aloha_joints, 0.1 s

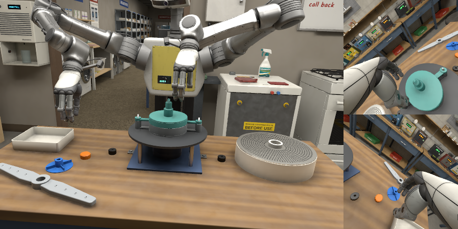R joints 112 86 -115 113 -103 46 -123, 580 -318 963, 0 0 -100, 100 0 0, 43, tips 14 21 134, 26 81 136, 7 80 135, -11 44 72. L joints 112 56 -93 133 70 -72 101, 554 42 1049, -1 1 -100, -100 10 1, 56, tips 13 -15 134, 26 -87 135, 7 -87 135, -11 -43 72. Torso joints 632. Base. Camera 1382 57 1245, -95 -5 -31, -6 100 4
[1.962, 0.975, -1.627, 2.325, 1.226, -1.260, 1.766, 0.54, 0.013, -0.015, 0.134, 0.026, -0.087, 0.135, 0.007, -0.087, 0.135, -0.011, -0.043, 0.072, 1.953, 1.497, -2.005, 1.977, -1.805, 0.809, -2.144, 0.42, 0.014, 0.021, 0.134, 0.026, 0.081, 0.136, 0.007, 0.080, 0.135, -0.011, 0.044, 0.072, 0.632, 0.000, 0.000, 0.000]

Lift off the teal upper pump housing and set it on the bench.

[1.977, 0.910, -1.604, 2.291, 1.241, -1.271, 1.784, 0.54, 0.013, -0.015, 0.134, 0.026, -0.087, 0.135, 0.007, -0.087, 0.135, -0.011, -0.043, 0.072, 1.953, 1.495, -2.005, 1.978, -1.809, 0.811, -2.138, 0.42, 0.014, 0.021, 0.134, 0.026, 0.080, 0.136, 0.006, 0.081, 0.136, -0.011, 0.044, 0.072, 0.632, 0.000, 0.000, 0.000]
